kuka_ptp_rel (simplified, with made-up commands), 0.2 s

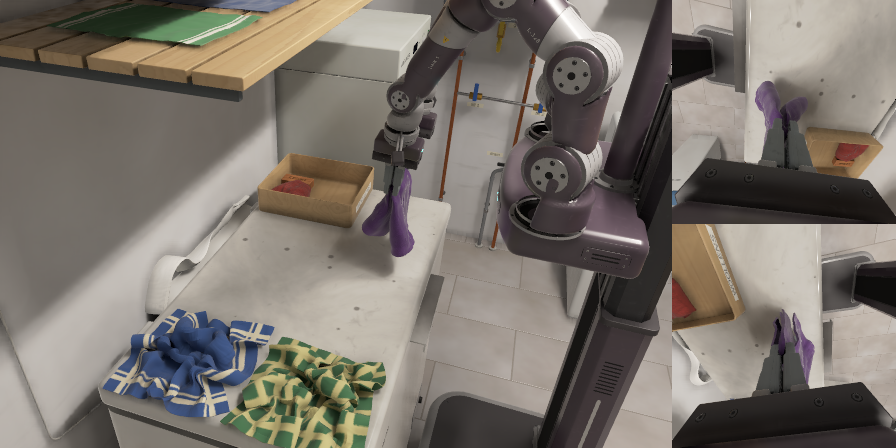R joints -18 23 2 129 16 20 -88, 375 -65 229, 8 12 -99, -100 -2 -8, 8. L joints -19 2 37 108 11 25 -80, 371 65 229, 9 -11 -99, 100 2 8, 9. Torso joints 830. Base. Camera 138 1098 812, 28 -79 -54, -94 -34 2

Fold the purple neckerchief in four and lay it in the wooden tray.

R: PTP_REL {A1 -0.02, A2 -0.28, A3 -0.27, A4 0.15, A5 -0.27, A6 0.36, A7 0.31}
R: GRIP(5.4)
L: PTP_REL {A1 -0.01, A2 -0.58, A3 0.14, A4 -0.15, A5 -0.23, A6 0.56, A7 0.26}
L: GRIP(4.7)
SET_torso({t1 -2.2})
